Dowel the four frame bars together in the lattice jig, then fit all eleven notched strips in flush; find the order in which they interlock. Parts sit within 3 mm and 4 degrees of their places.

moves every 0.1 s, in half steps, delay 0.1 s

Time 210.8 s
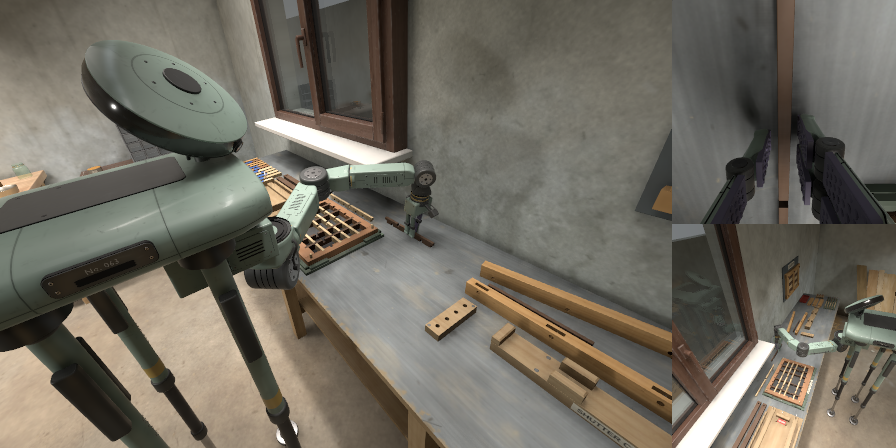C531 R552663497492599512416500446021e466602484

R466504555484500489500
R473504543487500491500
R480504529491500494500
R487502520493500497500
R495500510
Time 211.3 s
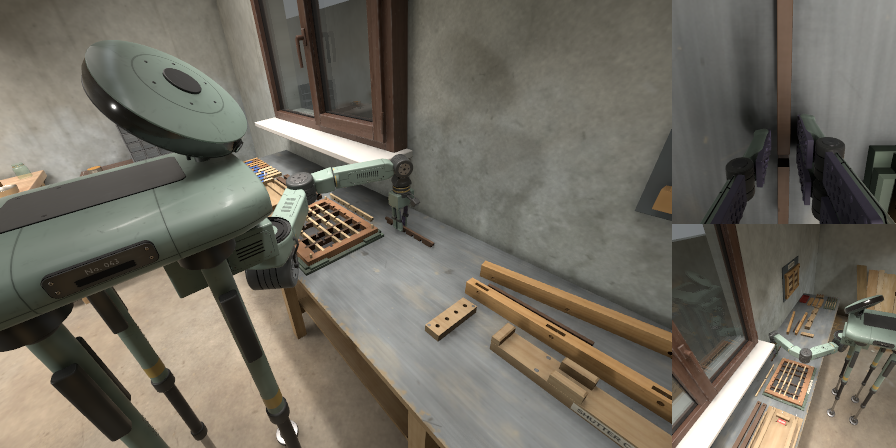C531 R545664507500600500416500446021e457606486

hold
R500500500500500500500
R500500500500500500479
hold
hold
hold
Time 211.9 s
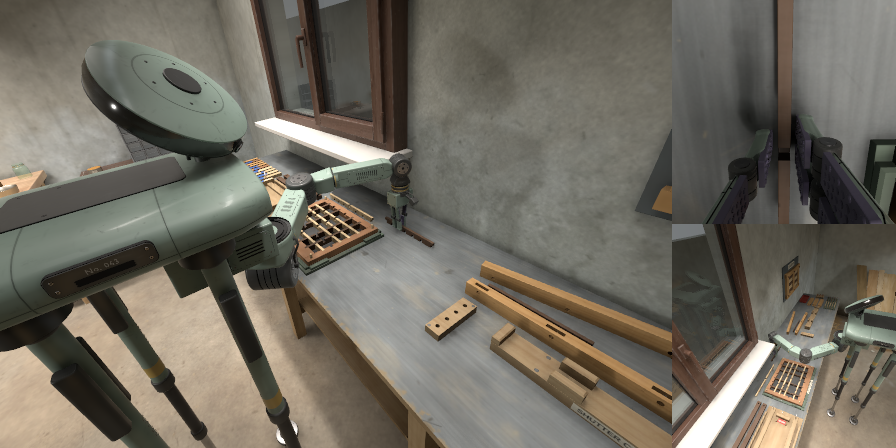C531 R545664508500600500416500446012e457606486

hold
hold
hold
hold
hold
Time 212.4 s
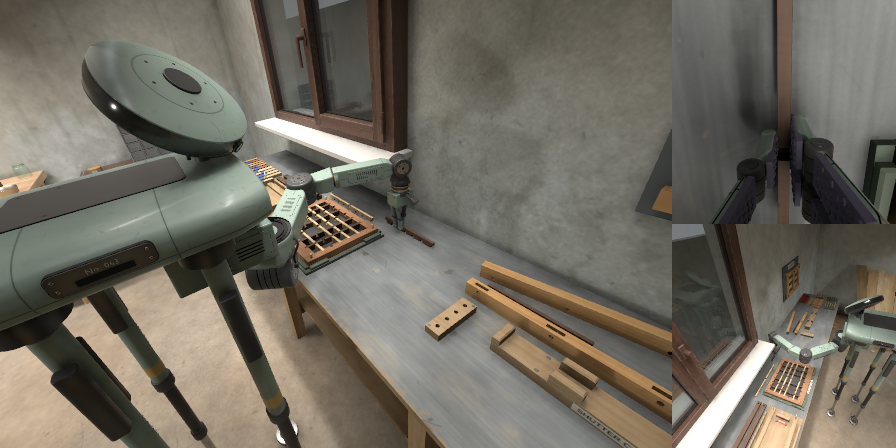C531 R545664508500600500416500446009e457606486

hold
R500474500
R499444498
R496410498
R490396495
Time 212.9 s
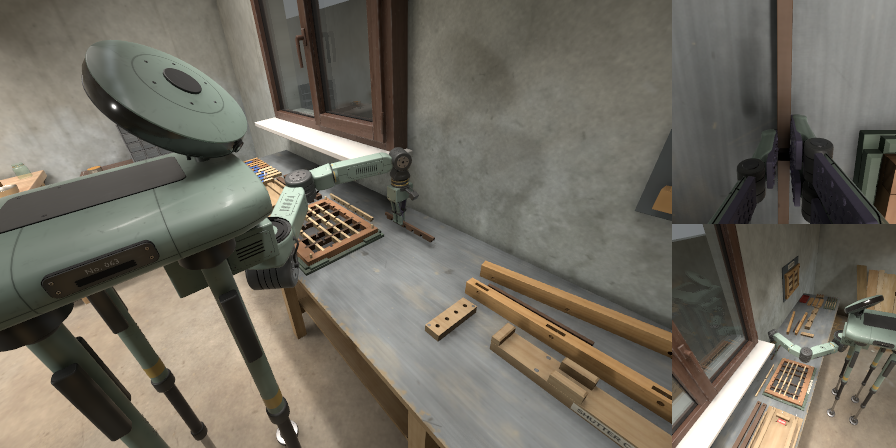C531 R544653508500600500416500446009e457601485

R456414478500496500500
R421448460500492500500
R399478455497490499500
R391494458497486499500e387502493
R385502482498470501500e390504486
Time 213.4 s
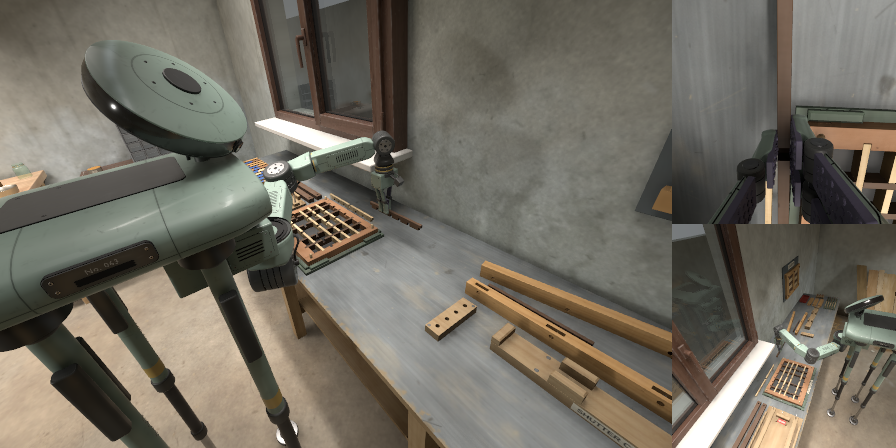C531 R524640499501600501420501440009e435594484

R385502513497454502500
R389502541497444502500
R391502556498436501500
R395502559500436500500
R395502559501436502500
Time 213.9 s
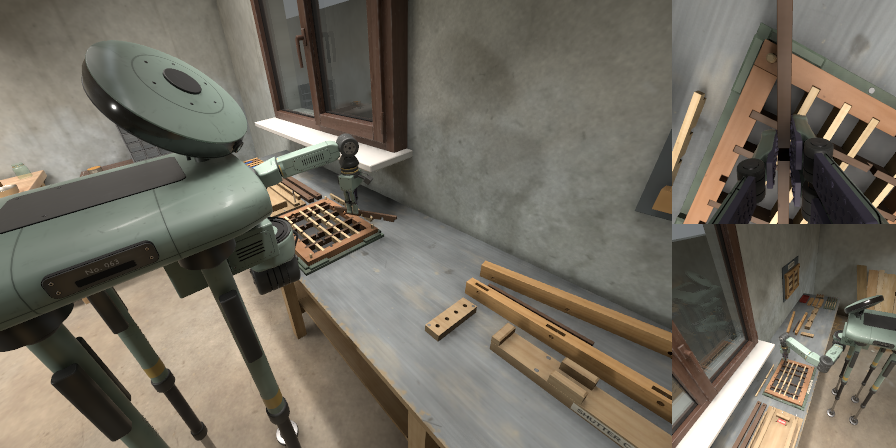C531 R494640509501600500461500408009e411594477

R400500563501436502500
R406500568500434500500
R402500562500434500500
R393500548501440502500
R382498538501442502500
